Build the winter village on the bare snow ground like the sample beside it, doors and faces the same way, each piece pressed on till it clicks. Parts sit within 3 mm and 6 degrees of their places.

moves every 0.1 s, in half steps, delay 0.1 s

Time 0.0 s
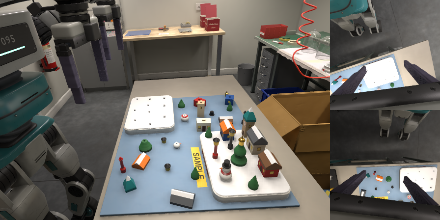C530 R448555382500600500518500598128e407498320 L447552462500600500518500598128e417496529

hold
B501500503
B503500512
B506500523
B510500535
R501500501 L500500503 B513501545
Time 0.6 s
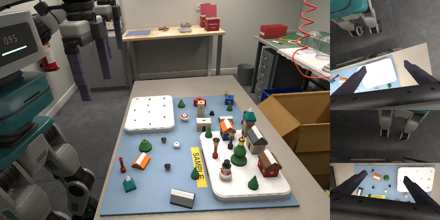C530 R453554389500600500511500599128e416498324 L447552468500600500511500599128e412496533

B515501555
R500500503 B517501562
R500500503 B519501568
B520501573
B521501576
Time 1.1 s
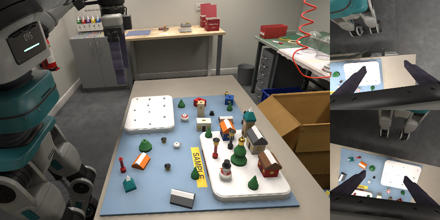C530 R466554412500600500490500599128e440498339 L443552488500600500490500599128e397496543

L499500501 B521502576
B521502575
B520501573
B519501568
B517501561
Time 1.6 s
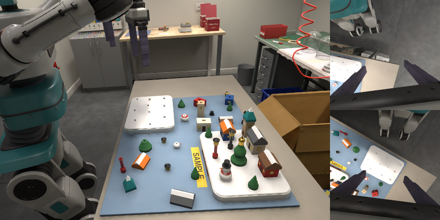C530 R475555450500600500459500591128e476498376 L429552515500600500459500591128e366496554

B515501553
B512501545
L501500499 B509500535
B506500523
R500500497 B503500511
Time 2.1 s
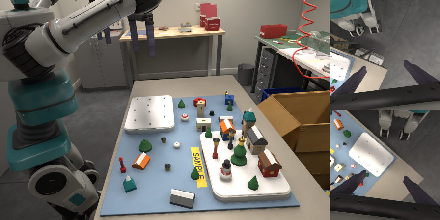C530 R475555469500600500446500584128e487498394 L420552526500600500446500584128e352496555

R501500496 L501500499
hold
hold
hold
R501502499500500500460
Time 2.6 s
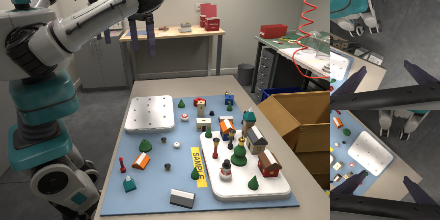C530 R475554469500600500445500584128e488498396 L420552526500600500445500584128e351496555

R514510485500504500460
R529518469500510500460
R545528452500516500500
R558538439500520500460
R563540433500522500460
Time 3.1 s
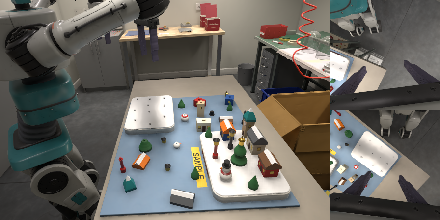C530 R484561460500600501455500589087e491503385 L420552526500600500445500584128e351496555

R562540432499522501460
R562540432497522500500e501520435
R563540433499520499500
R563540433500520500500
R563542433500522500500
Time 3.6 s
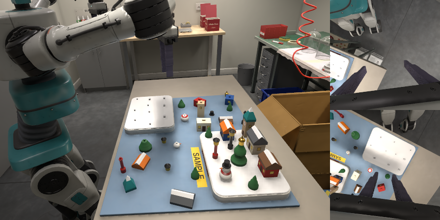C530 R502572441499600500474500597047e491510366 L420552526500600500445500584128e351496555

R563540433499522499500
R563540433499522499500
R562542434500522500500
R560546436500522500500e489520462
R556548437499520499500e489516468
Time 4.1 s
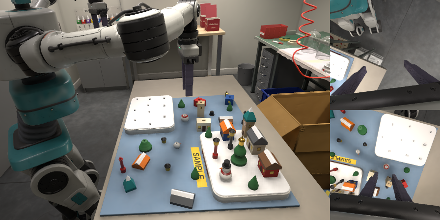C530 R519584422499600500495500600047e489517354 L420552526500600500445500584128e351496555

R552552445499518499500e491516475
R541552456499518499500
R529548469500514497500
R515542484
R504530496500502500500
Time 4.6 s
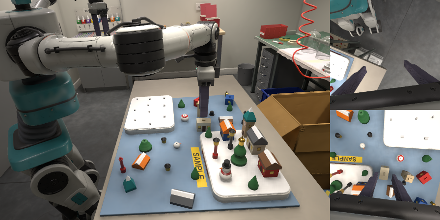C530 R529597412500600500509500600047e487522349 L420552526500600500445500584128e351496555

R500516500
hold
R500500500
hold
R500502500
R500512500
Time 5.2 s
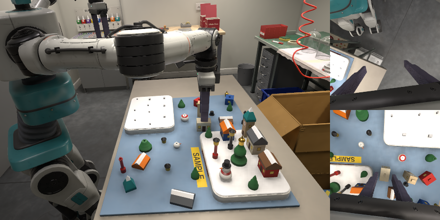C530 R529599412500600500509500600047e487522350 L420552526500600500445500584128e351496555

R500526500
R501536499
R500540500
R500534500
R500522500501500499460
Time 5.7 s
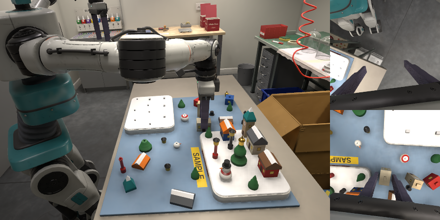C530 R529608411500600500509500600047e488525351 L420552526500600500445500584128e351496555

R500510500501500499460
R500502500500500500460
R500500500500500500462
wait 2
R499496501500502500500
R497478503500514500500
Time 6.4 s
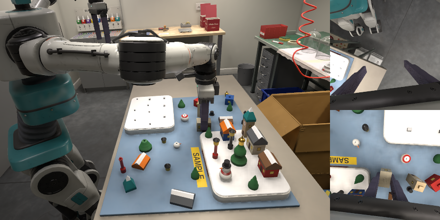C530 R529610411500600500509500600033e488526350 L420552526500600500445500584128e351496555

R492458509500528500500
R474448528500548500500
R453450547499564501500e506478517
R441464560499568501500e509478525
R436482566500570500500e511484529
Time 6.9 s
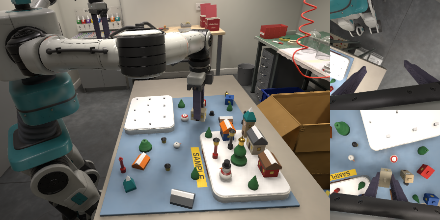C530 R521598419500600500548500588033e489521353 L420552526500600500445500584128e351496555

R433494566501572501500e512488536
R433496569501572501500e514492543
R433500569501570501500e514494549
R436504566500570500500
R442506558500564500500
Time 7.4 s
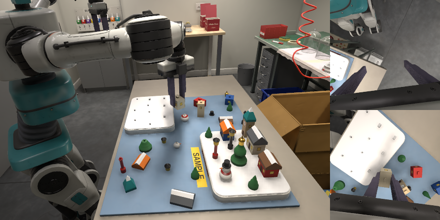C530 R503597438500600500592500539033e493518366 L420552526500600500445500584128e351496555

R451506550501554501500
R466508534503538500500
R482510519501522499500
R492508509500512500500
hold
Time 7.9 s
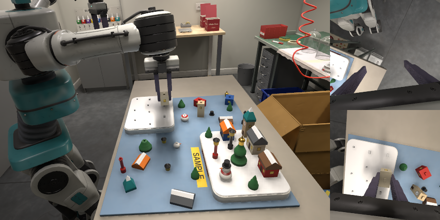C530 R493599447501600500600499503033e494519373 L420552526500600500445500584128e351496555

R499500501
hold
hold
R500506500
R500512500
R500514500
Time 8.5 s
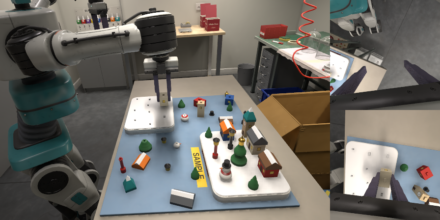C530 R493600448500600500600500501033e494519374 L420552526500600500445500584128e351496555

R500514500
R500514500
R500514500
R500514500
R500518500
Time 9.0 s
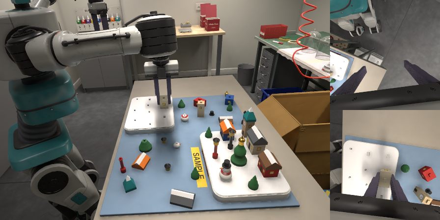C530 R493603448500600500600500501033e494521374 L419552526500600500445500584128e351496555

hold
hold
R500510500
R500502500501502501510
R500500500501502501509
R500500500500500500500
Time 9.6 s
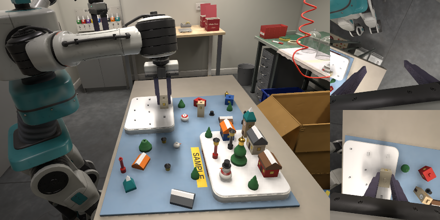C530 R493603448500600500600500501033e494521374 L420552526500600500445500584128e351496555

hold
hold
hold
R500496500500502500512
R500474500
R504452501501504501500e497476494
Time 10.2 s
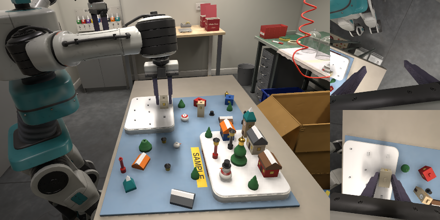C530 R493603448500600500600500500042e494521374 L420552526500600500445500584128e351496555

R524446506506522500500e495474487
R550450511513544498500e495484482
R570466516517556497500e497494483
R584482519517562494500e498500490
R591492520517566491500e498498496
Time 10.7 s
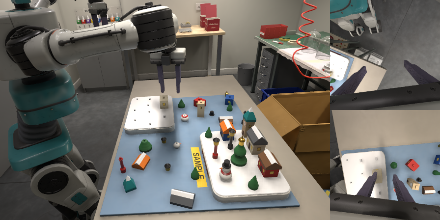C530 R505590451503600509594500466054e493516370 L420552526500600500445500584128e351496555

R593496518515566490500
R591498517514564488500
R591500514514564485500
R594500514512564484500
R592500513509564481500
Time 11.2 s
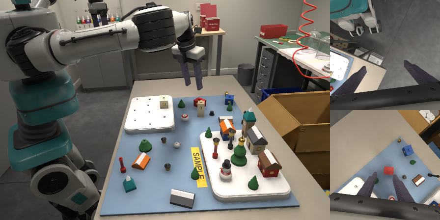C530 R528589455520597515561500421054e493516373 L420552526500600500445500584128e351496555

R592504513506564481500
R591508511505564480500
R587516507502564480500
R579524506501562482500
R561532502499552483500
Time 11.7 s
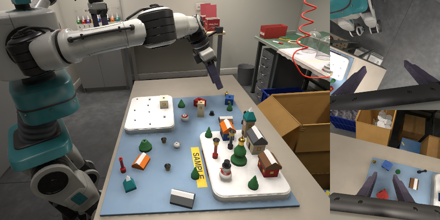C530 R553591458541591502504500400054e494519389 L420552526500600500445500584128e351496555

R541536500497542486500
R523532499497532489500
R508524500498520493500
R501514499498508496500
R500504500499502499500
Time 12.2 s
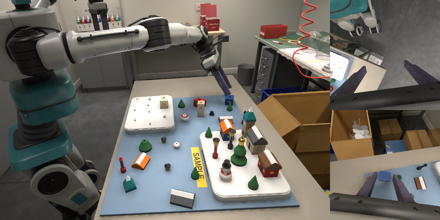C530 R563599458548586483467500405054e491526407 L420552526500600500445500584128e351496555

R499500501500500500500
hold
hold
R501512499
R501526499
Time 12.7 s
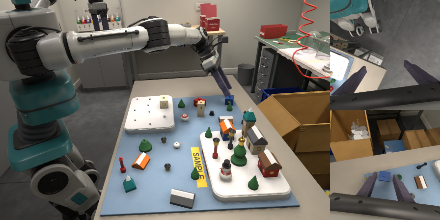C530 R563600458549586483466500406054e491526408 L420552526500600500445500584128e351496555

R501536499
R501536499
R500530500
R500518500500500500460
R500508500500500500460
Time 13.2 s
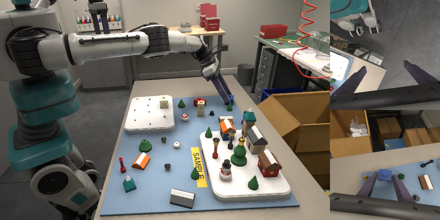C530 R564608458548586483466500406054e490531409 L420552526500600500445500584128e351496555

R500504500500500500460
hold
R500500500500500500460
hold
R500496500
R500476500
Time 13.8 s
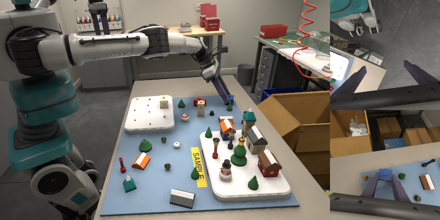C530 R564609457549586483466500406041e490532409 L420552526500600500445500584128e351496555

R497454500500498500500
R486450503500478500500e514454459
R473458508500456500500
R461472510500444500500
R452486513500438503500
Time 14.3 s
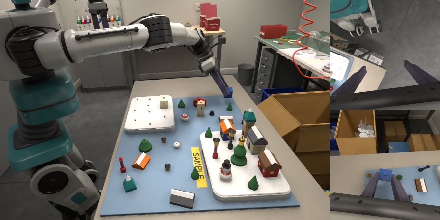C530 R560598459552585494488500401041e494521395 L420552526500600500445500584128e351496555

R448494514500434503500
R445496514501432501500
R444496513500434500500
R444496513499434501500
R442500512499434501500
